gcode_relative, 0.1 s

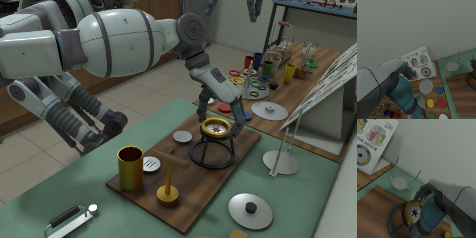R 710 -418 119, 0 1 -100, 91 -42 -1, 74, tips 21 9 153, 34 103 155, 9 104 155. L 683 -120 344, 0 0 -100, -100 0 0, 119, tips 22 14 152, 30 -130 154, 6 -130 154. Camera 740 -1087 556, -17 82 -55, 97 24 6

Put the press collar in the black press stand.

T1 G91 G1 X0.1 Y0.0 Z-2.6 A0.0 B0.0 C0.0 S59.4
